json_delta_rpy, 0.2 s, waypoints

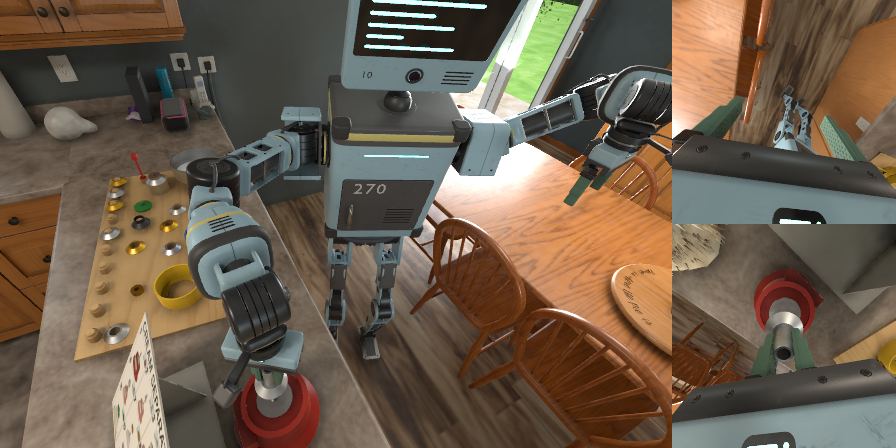R 584 -297 230, 3 0 -100, -22 -98 -1, 22. L 271 403 388, 0 0 -100, 49 -87 0, 110. Base. Camera 801 -232 797, -72 9 -69, 7 100 6

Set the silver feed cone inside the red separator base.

{"right": {"position": {"x": 0.0, "y": 0.0, "z": -16.0}, "rotation": {"roll": 0.0, "pitch": 0.1, "yaw": 0.0}, "grip": 0.15}, "left": {"position": {"x": 0.3, "y": 0.2, "z": -0.1}}, "base": {"forward": -0.2, "left": 0.0, "turn_left": 0.0}}
